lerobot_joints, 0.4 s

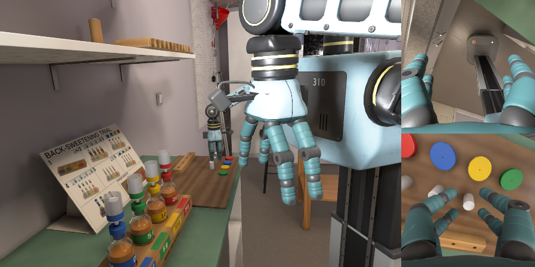R joints 81 126 -110 103 -90 62 77, 165 -609 70, 0 1 -100, 19 98 1, 32, tips 18 -24 131, 19 24 131, -19 24 131, -19 -24 131. L joints 115 64 -88 131 -65 101 -20, 331 200 331, 0 0 -100, 0 -100 0, 112, tips 19 66 131, 19 -66 131, -19 -66 131, -19 66 131. Torso joints 831. Base. Camera 517 514 485, -24 -94 -25, -96 26 -6
{"right_j1.pos": 80.6, "right_j2.pos": 126.3, "right_j3.pos": -109.8, "right_j4.pos": 102.8, "right_j5.pos": -90.1, "right_j6.pos": 61.9, "right_j7.pos": 76.7, "right_grip.pos": 28, "right_thumb_x.pos": 18.5, "right_thumb_y.pos": -23.8, "right_thumb_z.pos": 131.3, "right_index_x.pos": 18.6, "right_index_y.pos": 24.0, "right_index_z.pos": 131.2, "right_middle_x.pos": -18.6, "right_middle_y.pos": 23.8, "right_middle_z.pos": 131.0, "right_ring_x.pos": -18.6, "right_ring_y.pos": -23.8, "right_ring_z.pos": 131.2, "left_j1.pos": 114.8, "left_j2.pos": 63.8, "left_j3.pos": -87.9, "left_j4.pos": 130.9, "left_j5.pos": -65.4, "left_j6.pos": 100.9, "left_j7.pos": -20.4, "left_grip.pos": 100, "left_thumb_x.pos": 18.6, "left_thumb_y.pos": 66.1, "left_thumb_z.pos": 131.0, "left_index_x.pos": 18.6, "left_index_y.pos": -66.1, "left_index_z.pos": 131.0, "left_middle_x.pos": -18.6, "left_middle_y.pos": -66.1, "left_middle_z.pos": 131.0, "left_ring_x.pos": -18.6, "left_ring_y.pos": 66.1, "left_ring_z.pos": 131.0, "t1.pos": 831.4, "forward.pos": 0.0, "left.pos": 0.0, "turn_left.pos": 0.0}

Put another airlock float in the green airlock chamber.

{"right_j1.pos": 80.6, "right_j2.pos": 124.4, "right_j3.pos": -112.3, "right_j4.pos": 101.8, "right_j5.pos": -90.9, "right_j6.pos": 59.4, "right_j7.pos": 77.8, "right_grip.pos": 29, "right_thumb_x.pos": 18.5, "right_thumb_y.pos": -23.4, "right_thumb_z.pos": 131.3, "right_index_x.pos": 18.6, "right_index_y.pos": 24.3, "right_index_z.pos": 131.3, "right_middle_x.pos": -18.6, "right_middle_y.pos": 24.1, "right_middle_z.pos": 131.1, "right_ring_x.pos": -18.6, "right_ring_y.pos": -23.9, "right_ring_z.pos": 131.4, "left_j1.pos": 114.8, "left_j2.pos": 63.8, "left_j3.pos": -87.9, "left_j4.pos": 130.8, "left_j5.pos": -65.4, "left_j6.pos": 100.9, "left_j7.pos": -20.4, "left_grip.pos": 100, "left_thumb_x.pos": 18.6, "left_thumb_y.pos": 66.1, "left_thumb_z.pos": 131.0, "left_index_x.pos": 18.6, "left_index_y.pos": -66.1, "left_index_z.pos": 131.0, "left_middle_x.pos": -18.6, "left_middle_y.pos": -66.1, "left_middle_z.pos": 131.0, "left_ring_x.pos": -18.6, "left_ring_y.pos": 66.1, "left_ring_z.pos": 131.0, "t1.pos": 831.4, "forward.pos": 0.0, "left.pos": 0.0, "turn_left.pos": 0.0}
